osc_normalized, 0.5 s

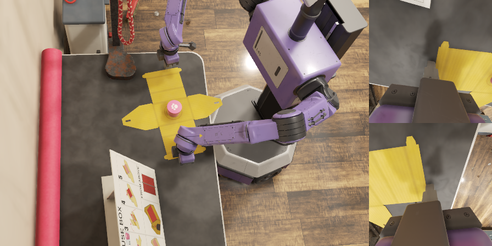R 436 -206 12, -1 1 -100, -11 -99 -1, 0. L 549 179 12, -2 1 -100, -24 -97 0, 0. Base. Camera 947 646 1654, -26 -33 -91, -90 42 10

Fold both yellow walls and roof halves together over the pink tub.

[-0.004, 0.018, 0.099, -0.023, -0.157, -0.001, 0.99, -0.010, -0.017, 0.102, -0.042, -0.155, 0.000, 1.00, 0.000, 0.000, 0.000]
